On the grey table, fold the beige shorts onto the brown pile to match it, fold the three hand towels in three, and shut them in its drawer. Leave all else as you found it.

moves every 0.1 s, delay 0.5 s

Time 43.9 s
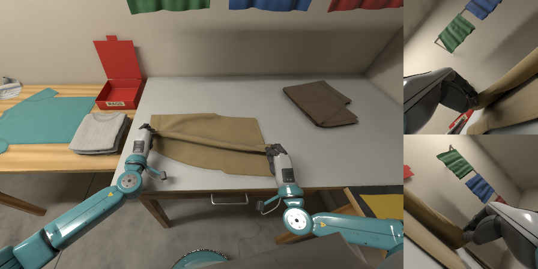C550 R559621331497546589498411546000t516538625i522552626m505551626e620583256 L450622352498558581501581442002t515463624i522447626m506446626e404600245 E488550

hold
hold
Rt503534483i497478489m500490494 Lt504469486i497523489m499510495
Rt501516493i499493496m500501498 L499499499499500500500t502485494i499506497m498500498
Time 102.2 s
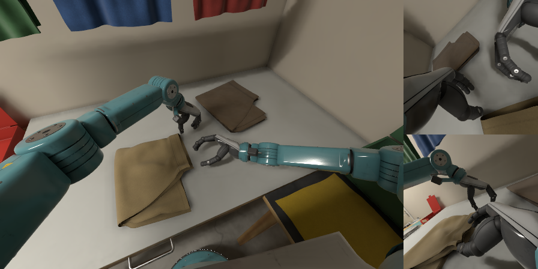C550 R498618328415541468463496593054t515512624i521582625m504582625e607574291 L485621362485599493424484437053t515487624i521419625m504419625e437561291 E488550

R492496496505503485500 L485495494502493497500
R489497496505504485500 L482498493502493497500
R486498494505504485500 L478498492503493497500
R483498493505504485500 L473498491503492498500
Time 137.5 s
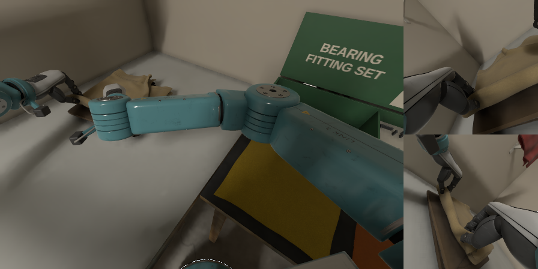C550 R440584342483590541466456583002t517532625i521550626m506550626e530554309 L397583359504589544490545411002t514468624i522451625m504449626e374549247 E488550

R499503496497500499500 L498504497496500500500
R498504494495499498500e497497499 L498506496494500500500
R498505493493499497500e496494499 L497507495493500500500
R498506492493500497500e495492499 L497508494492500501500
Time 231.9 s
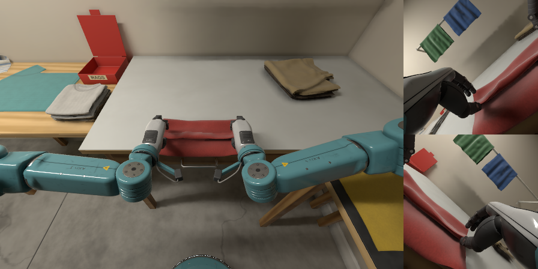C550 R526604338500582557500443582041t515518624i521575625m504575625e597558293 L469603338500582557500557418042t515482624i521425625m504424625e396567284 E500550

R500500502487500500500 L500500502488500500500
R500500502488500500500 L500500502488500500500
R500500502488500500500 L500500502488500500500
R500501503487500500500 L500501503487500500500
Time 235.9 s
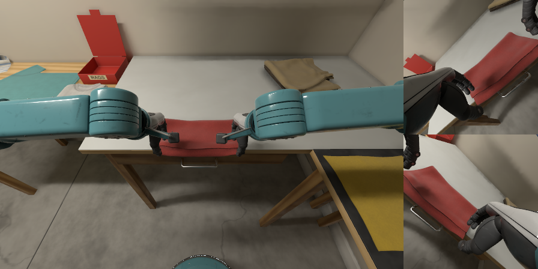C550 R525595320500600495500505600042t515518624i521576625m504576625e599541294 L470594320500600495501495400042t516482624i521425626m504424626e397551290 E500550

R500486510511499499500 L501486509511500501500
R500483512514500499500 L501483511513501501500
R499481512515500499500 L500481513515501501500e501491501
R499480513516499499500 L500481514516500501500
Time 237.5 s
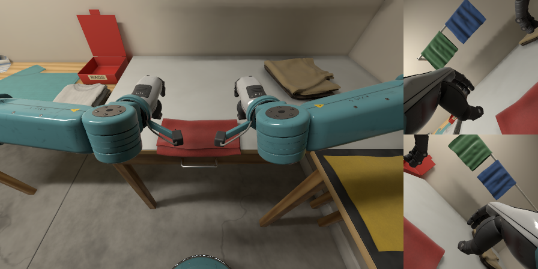C550 R525570339504580560496440580044t515518624i521576625m504577626e597535296 L471570339496580560497560420044t515483624i521424626m504423626e399545292 E500550

R500485512516498498500e500500500 L501485512516502502500
R500485511516498498500e498499501 L501485511516501502500
R501486511517499499500 L501485511517502501500
R501486511517499499500 L501486511517502501500
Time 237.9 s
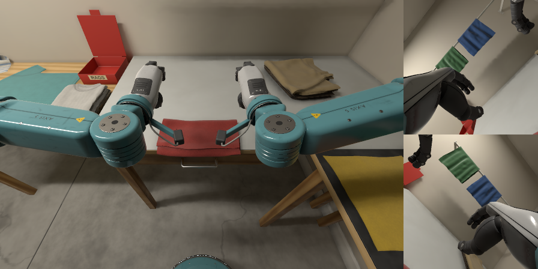C550 R526563345504562578493422563044t515518624i521576625m504577626e597534296 L471563345495562578493578437044t515483624i521424626m504423626e399545292 E500550

R501486511516498498500 L500487510517502501500e502499501
R501487510516498498500 L501487510516502501500
R501487510517498499500 L501487511516502502500
R500488511517498499500e501512500 L501488511516502502500
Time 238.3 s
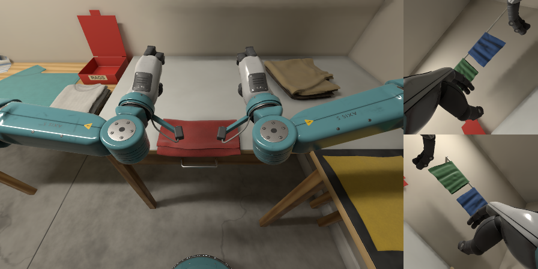C550 R526555350503541591490410542044t515518624i521576625m504577626e596534296 L472555350496542591490590458044t515483624i521424626m504423626e399546292 E500550

R500488511516498498500 L501488510517502501500
R502489510516498498500 L501488510517502501500
R501489510516497499500 L501489510516503501500
R501489510516497499500 L501489511516503501500
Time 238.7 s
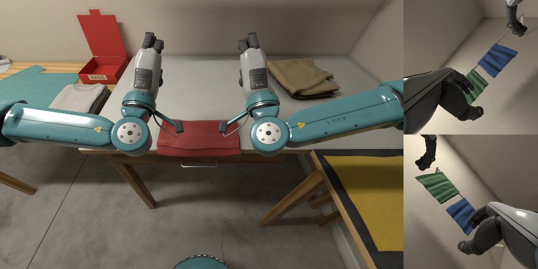C550 R526548355501518598487402518044t515518624i521576625m504577626e595535297 L472548355498518598487598482044t515483624i521424626m504423626e400546293 E500550

R501489510516497499500e496510502 L501489510516503502500e509499505
R501490510517497498500e495511502 L501490510516503502500e511498506
R502490510517497498500e492507504 L501490510516503501500e512500506
R501490510516497499500e489504505 L501490510516503501500e514502507
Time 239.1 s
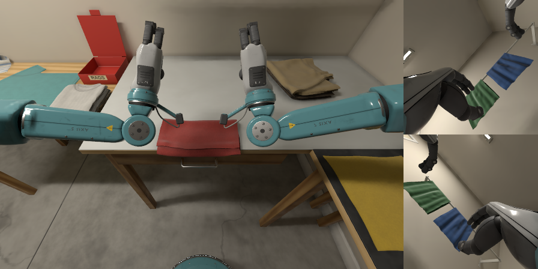C550 R526542360499493600485401493044t515518624i521576625m504577626e595539297 L473542360501493600485599507044t515483624i521424626m504423626e402547294 E500550

R501490509515497499500 L501491510516503501500
R501491508515497499500 L501491509515503501500
R501492508514498499500e489511503 L501492507513503501500
R500494507511498499500e490511503 L501493506511502501500
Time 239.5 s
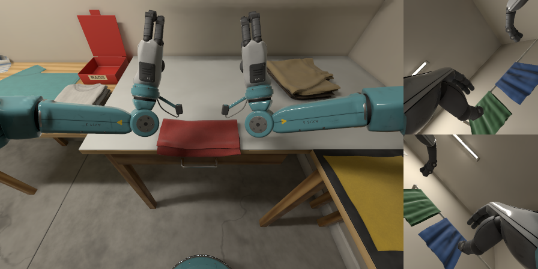C550 R526537364494469595483407468044t515518624i521576625m504577626e592543298 L473536364506469595483594531044t515483624i521424626m504423626e406547297 E500550

R501495506509499499500 L501495506509501501500
R501496504507499499500 L501496504507501501500
R501497502505499500500 L500497503505501500500
hold
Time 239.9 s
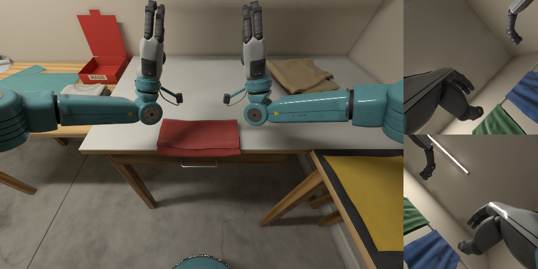C550 R526531368489446584484418445044t515518624i521576625m504577626e587546300 L474531368511446584484582555044t515483624i521424626m504423626e413549299 E500550

L500500500501500500500
R500500501
hold
hold
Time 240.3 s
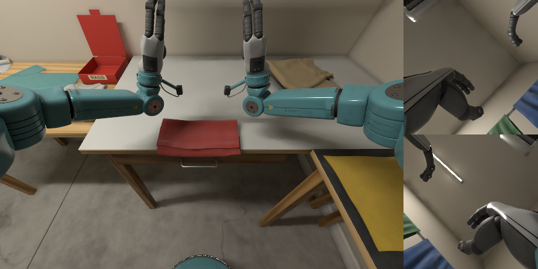C550 R527529369486437577484425436044t515518624i521576625m504577626e583548301 L474529369513438577484575564044t515483624i521424626m504423626e418549301 E500550

B501500500
B506497500
R500500500 L500500501 B516492501
B527487501
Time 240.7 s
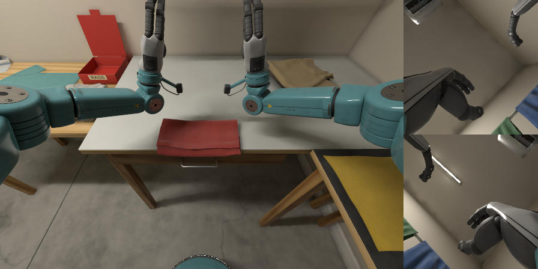C550 R527529369487437577484425436044t515518624i521576625m504577626e583548302 L474529369513437576484575565044t515483624i521424626m504423626e418550301 E500550

B538482501
B546478501
B551475502
B554474502
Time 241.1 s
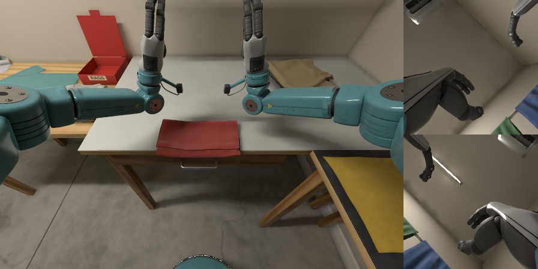C550 R527528369487437577484425436044t515518624i521576625m504577626e583548302 L475528369513437576484575565044t515483624i521424626m504423626e418550302 E500550

B555474501
B554474501
B550476502
B543479502
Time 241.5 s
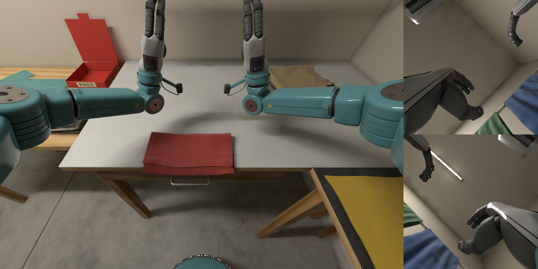C550 R527529369487437577484425436044t515518624i521576625m504577626e583548302 L475529369513437576484575564044t515483624i521424626m504423626e418550301 E500550

B535483501
B525488501
B514493500
hold
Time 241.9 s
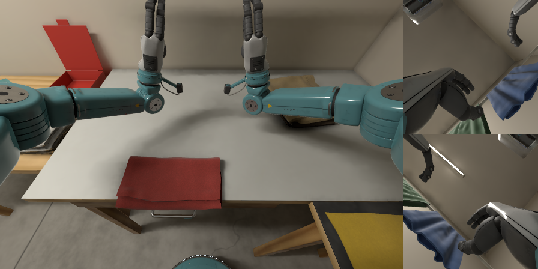C550 R527529369487437577484425436044t515518624i521576625m504577626e582548301 L474529369513437577484575564044t515483624i521424626m504423626e418550301 E500550

hold
hold
hold
hold
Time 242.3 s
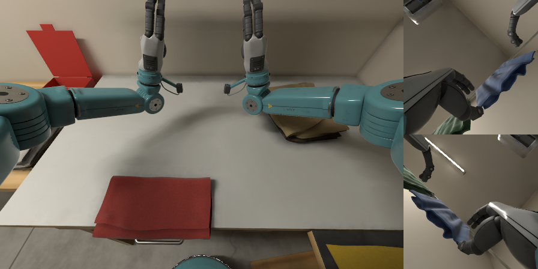C550 R527529369487437577484425436044t515518624i521576625m504577626e582548301 L474529369513437577484575564044t515483624i521424626m504423626e418550300 E500550

hold
hold
E500495
E500474
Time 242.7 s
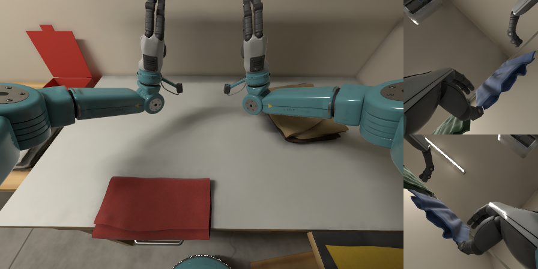C550 R527529369487437577484425436044t515518624i521576625m504577626e583548301 L475529369513437576484575564044t515483624i521424626m504423626e418550301 E500550

E500442
E500412
E500395
E500398
E500419
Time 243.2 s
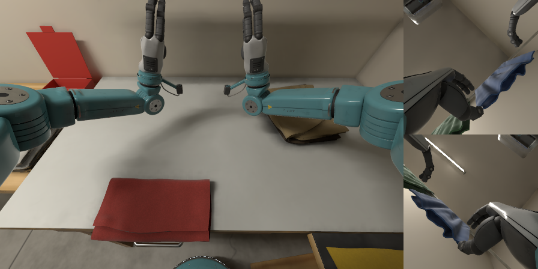C548 R527529369487437577484425436044t515518624i521576625m504577626e583548301 L475529369513437576484575564044t515483624i521424626m504423626e418550301 E500548

hold
hold
hold
hold
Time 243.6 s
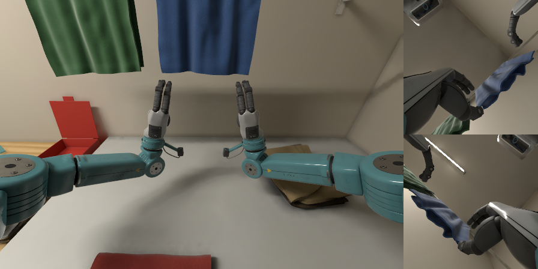C525 R527538366487437577484425436044t515518624i521576625m504577626e583557298 L475538366514437576484575564044t515483624i521424626m504423626e418559298 E500525

hold
hold
hold
R501499503 L501499503
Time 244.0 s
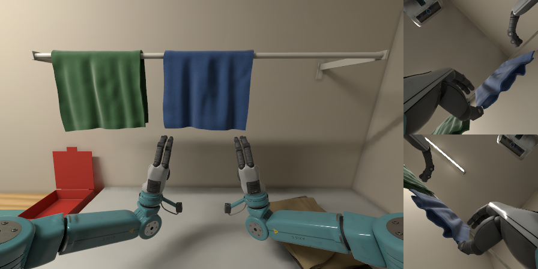C515 R527541366487437577484425436044t515518624i521576625m504577626e583560298 L475541366514437576484575565044t515483624i521424626m504423626e418562298 E500515

R501497507 L501497506
R502495510 L502495508
R502493512 L502493510
R502491513 L503491511
R502489513 L503490511
R502488511500501500500 L502488510
R501487508 L502487507
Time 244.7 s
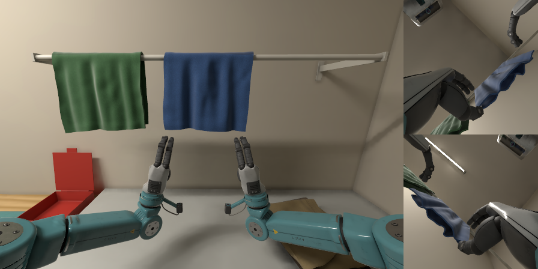C515 R527541368487437577484425436044t515518624i521576625m504577626e582560298 L475540368514437576484575565044t515483624i521424626m504423626e420562298 E500515

R501485505 L501486504
R501484502 L500485502
R501484501 L499483501
R500483500 L500482500
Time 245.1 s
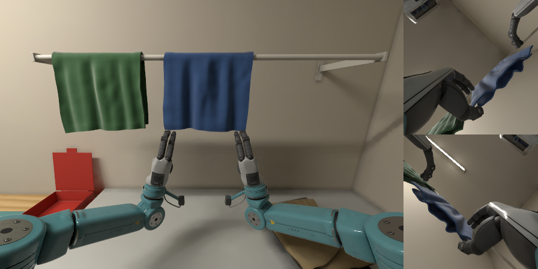C515 R529536373487437577484425436044t515518624i521576625m504577626e579559299 L476536372514437576484575565044t515483624i521424626m504423626e424561299 E500515

R499484499 L500484499
R500486498 L500487498500501500500
R501489496 L500489497
R500491495e505490499 L500491496
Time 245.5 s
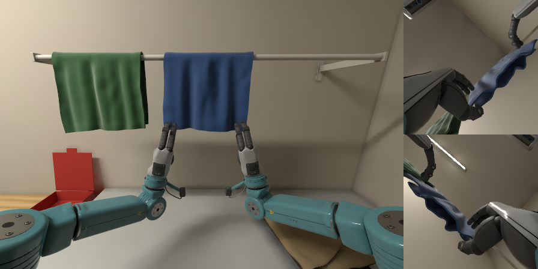C515 R529530375487437577484425436044t515518624i521576625m504577626e579556299 L477530374514437576484575565044t515483624i521424626m504423626e423558299 E500515

R500493495 L500493496e496492499
R500495496 L499495496
hold
hold
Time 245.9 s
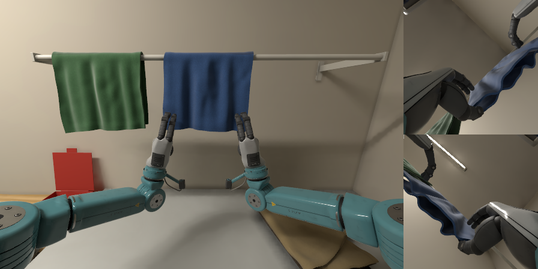C515 R529523374488437577484425436044t515518624i521576625m504577626e582553299 L477524373514437576485575565044t515483624i521424626m504423626e421555299 E500515

hold
hold
hold
hold
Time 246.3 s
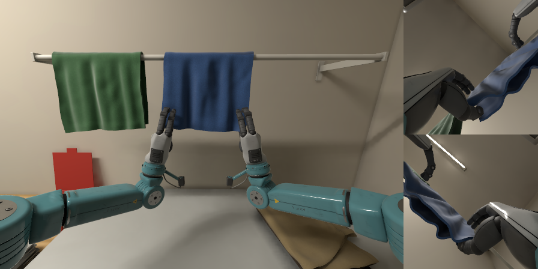C515 R529521372488437577484425436044t515518624i521576625m504577626e583550298 L477521372514437576485575565044t515483624i521424626m504423626e420552299 E500515

hold
hold
hold
hold
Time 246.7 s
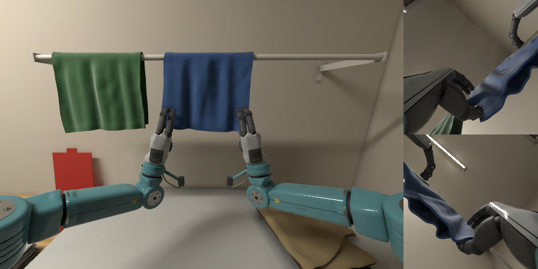C515 R529521372487437577484425436044t515518624i521576625m504577626e583550298 L477521372514437576485575565044t515483624i521424626m504423626e420552299 E500515

hold
hold
hold
hold
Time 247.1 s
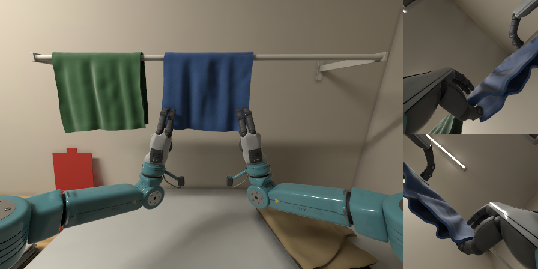C515 R529521373487437577484425436044t515518624i521576625m504577626e583550298 L477521372514437576485575565044t515483624i521424626m504423626e420552299 E500515

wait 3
R500501500t500504500i500496500m500496500 L500501501t500496500i500504500m500505500
R500502501t500505500i500495500m500495500 Lt500495500i500505500m500506500
R500502501i500495500m500495500 L500502501i500505500
R500502501t500504500i500495500m500495500 L500502502t500496500i500505500m500506500
Rt500504500i500495500m500495500 L500502502t500497500i500505500m500506500
R501502500i500495500m500495500 L500502501t500497500i500506500m500506500
R501502500t500504500i500495500m500495500 L499502501t499497500i500506500m500506500
R501502501t499504500i500495500m500495500 L499502501t499496500i500506500m500506500
R500502501t499504500i500495500m500495500 L500502501i500506500m500506500
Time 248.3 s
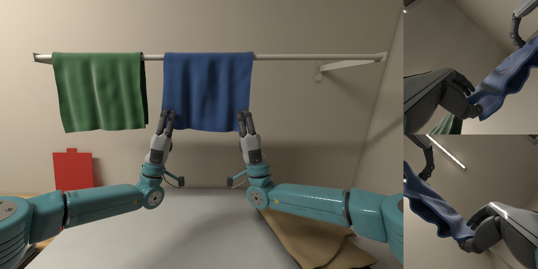C515 R529522373488437577484425436034t516522624i521571625m504571626e583551298 L477522372514437576485575565033t516478624i521429626m504430626e421553299 E500515

R500502501t500504500i500495500m500494500 L500502502t500496500i500506500m500506500
R500502501t500505500i500495500m500494500 L499502502t500496500i500506500m500506500
R500502501i500494500m500494500 L499502501t500495500i500506499m500506499
R500502500t500505500i500494500m500494500 L500502501t500495500i500506499m500506499
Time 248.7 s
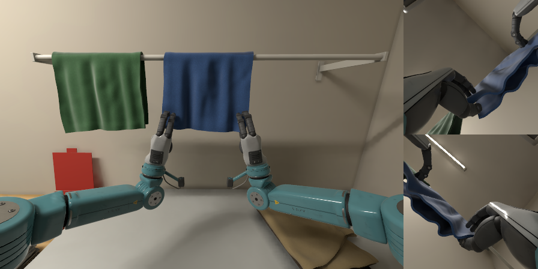C515 R529523373487437577484425436022t515527624i521564626m504564626e583551298 L476522373514437576485575565021t515474624i521437626m504438626e421553299 E500515

R501502500t500505500i500494500m500494500 L500502501t500495500i500506500m500506500
R501502501t500505500i500494500m500494500 L500502501t500495500m500505500
R501502501t500505500i500494499m500494499 L499502502t500495500i500505500m500505500
Rt500505500i500493498m500494499 Lt500495500i500506499
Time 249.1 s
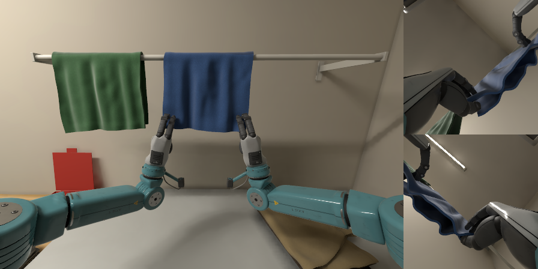C515 R529523373487437577484425436012t515532624i521559626m504558626e582552298 L476523374514437576485575565011t515470624i521444626m504445626e421554299 E500515

Rt500507499 Lt500494500
Rt501510497i500493498m500496498 Lt500492499
Rt502523491i498484494m501491495 Lt502485495i499509496m501506497
Rt504535483i497476488m501487492 Lt504472488i497518492m501511494
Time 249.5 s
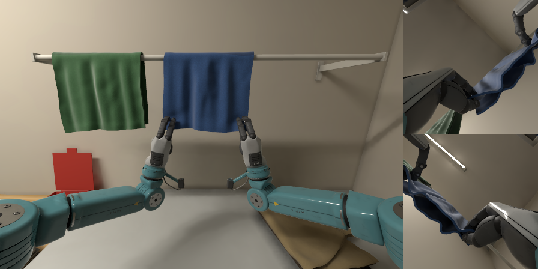C515 R530524374487437577484425436002t515535625i521552626m504551626e582552298 L476524374514437576485575565001t515465625i521449626m504451626e422555299 E500515

Rt505538481i498474487m501486492 Lt505463481i496525487m501515492
Rt505538481
hold
L500500499
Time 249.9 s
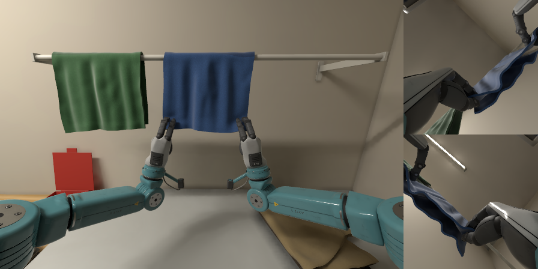C515 R530524374487437577484425436001t515535625i521551626m504550626e582552298 L476524374514437576485575565000t514464625i522450625m504451627e422555299 E500515

hold
hold
hold
hold
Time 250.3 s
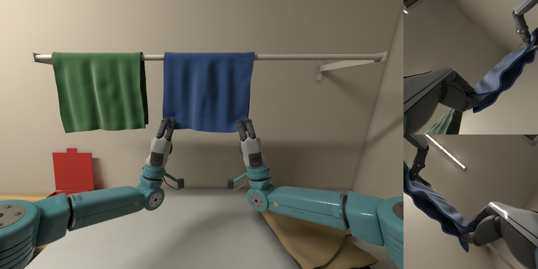C515 R530524374487437577484425436000t515536625i521550626m503551626e582552298 L476524374514437576485575565000t514463625i522452625m505453626e422555299 E500515

hold
hold
hold
hold
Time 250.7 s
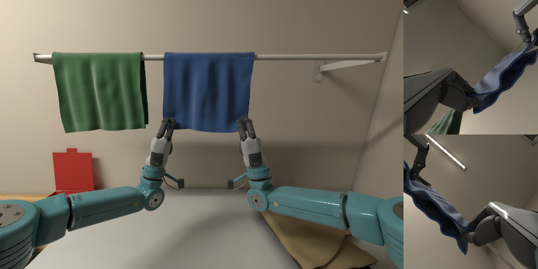C515 R530524374487437577484425436000t515536625i521550625m503550626e582552298 L476524374514437576485575565000t515463625i522452625m505453626e422555299 E500515

hold
B495500500
B484500499
B469500499
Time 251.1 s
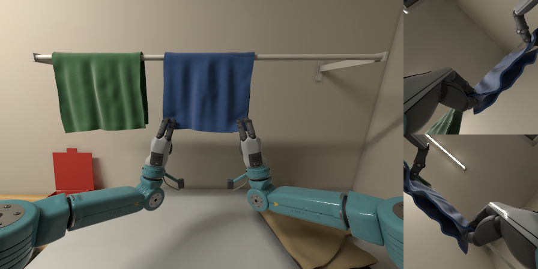C515 R530524374487437577484425436000t515536625i521550625m503550626e582552298 L476524374514437576485575565000t515463625i522452625m505453626e422555299 E500515

B456501498
B449501498
B450500498
B457500498
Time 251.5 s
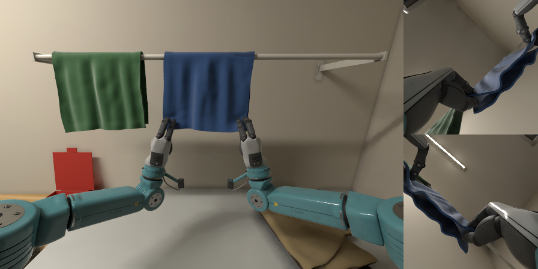C515 R530525374487437577484425436000t515536625i521550625m503550626e582552298 L476525374514437576485575564000t515463625i522452625m505453626e422555298 E500515

B470500499
B487500500
hold
hold
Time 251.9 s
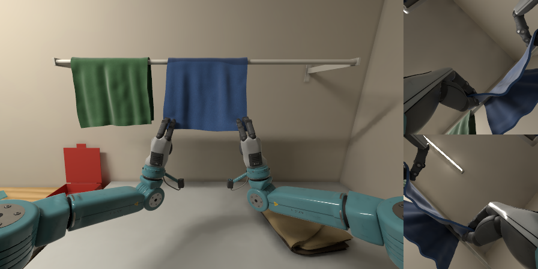C515 R530524374487437577484425436000t515536625i521550626m503550626e582552302 L476524374514437576485575565000t515463625i522452625m505453626e422555302 E500515

hold
hold
hold
hold
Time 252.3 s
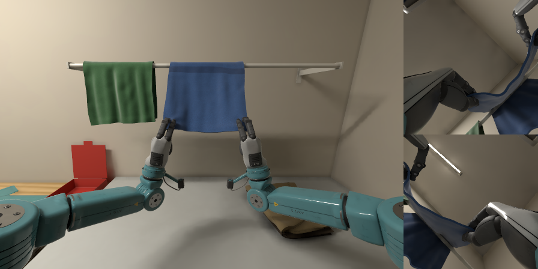C515 R530524374488437577484425436000t515536625i521550625m503550626e582552298 L476524374514437576485575564000t515463625i522452625m505453626e422555299 E500515

hold
hold
R500496495498500500500 L499496495498500500500
R499493490495501501500 L499493490495499499500
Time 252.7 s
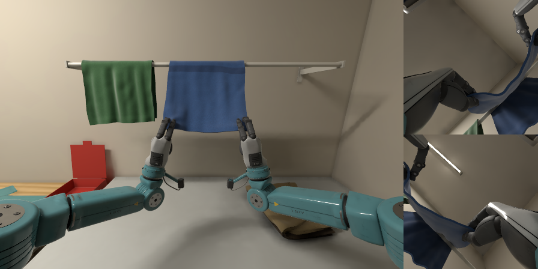C515 R530524374487437577484425436000t515536625i521550625m503550626e582552298 L476524374514437576485575565000t515463625i522452625m505453626e422555299 E500515

R499489484493501501500 L498488484493498499500
R499486480491501501500 L498487480491498499500
R499484476489502502500 L498484476489498498500
R498482473488502502500e523482487 L498482472488498498500
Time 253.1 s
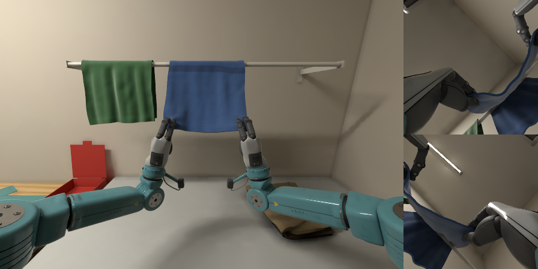C515 R530523372488439578484424438000t515536625i521550625m503550626e583552298 L476523373514439578485576563000t515463625i522452625m505453626e421554299 E500515

R498481471488502502500 L498481470488498498500e476483487
R498481470487502502500 L498481470487498498500e479483487
R499482471487502502500 L499482471486498498500e483485488
R499483471487501502500 L500483471487498498500e488485490
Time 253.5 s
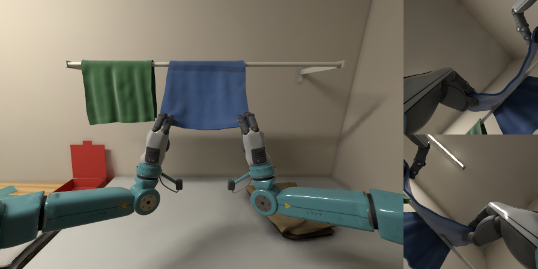C515 R529519365491449585484416448000t515536625i521550625m503550626e593546294 L475519365510449585485584552000t515463625i522452625m505453626e409549295 E500515

R499484470487501502500 L500483470487498498500
R499484471486502502500 L500484470486498498500
R500484471486502502500 L499484471486498498500
R500484471486502502500e503478490 L499485471486498498500e498478493
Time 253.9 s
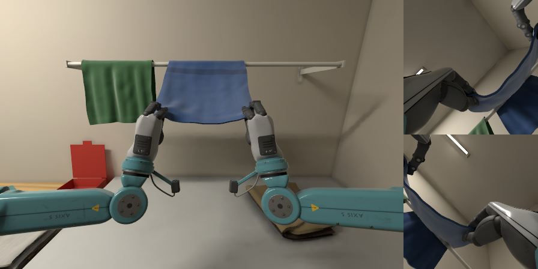C515 R529510352495468595486406468000t515535625i521550625m503550626e601539288 L474510352506469595487594532000t515462625i522452625m505453626e400542289 E500515

R500485471486501503500e501477491 L499486471486498498500e502476492
R500486471486501503500e498478492 L500486472486498498500e503477494
R500488474487502502500e496479493 L500488474487499498500e506480495
R500490477488502501500e495480493 L500490477488499498500e506481495
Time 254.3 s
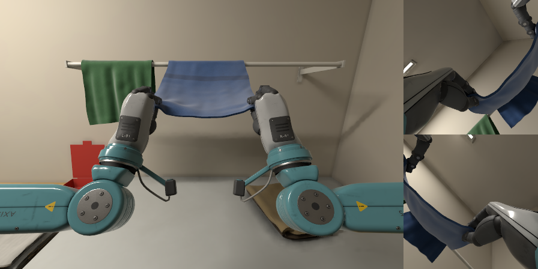C515 R529505341498486599488402486000t515535625i521550625m503550626e605533284 L474505341502486599488598514000t515462625i522452625m505453626e397536286 E500515

R500492481490501501500e496483494 L500492480490499499500e506484495
R500493484492501501500 L500493484492499499500e506485496
R500495487493501501500 L500494488494499499500
R500497491495501501500 L500496491495499499500
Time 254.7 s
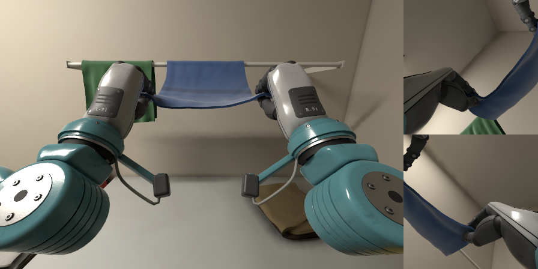C515 R529500328500506600491401506000t515535625i521549625m503549626e605523280 L473500329500506600491599494000t515462625i522452625m505453626e397526283 E500515

R500498496 L500498495
L500499499499500500500
R500500500
hold
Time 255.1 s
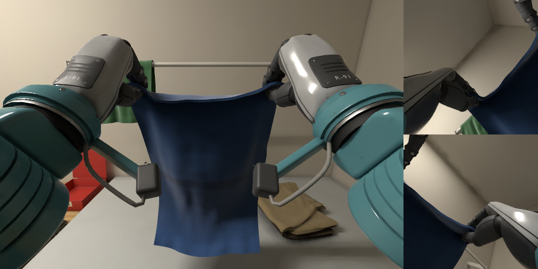C515 R529497321501519598493402519000t515535625i521549625m503549626e603517278 L473497321499518598493598482000t515462625i522452625m505452626e400520281 E500515

L500500500
hold
hold
hold
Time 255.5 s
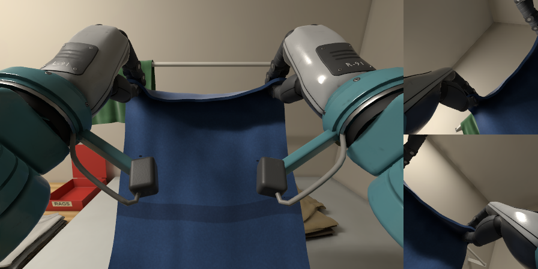C515 R529497320502520598493402520000t515535625i521549625m503549626e603516277 L473497320499521598493598479000t515462625i522452625m505452626e400519281 E500515

hold
R500499501 L500500501
hold
hold
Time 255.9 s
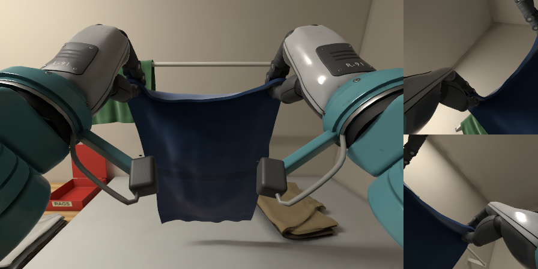C515 R529497320502520598493402520000t515535625i521549625m503549626e603516277 L473497320499521598493598479000t515462625i522452625m505452626e400519281 E500515

L500499500
hold
hold
hold
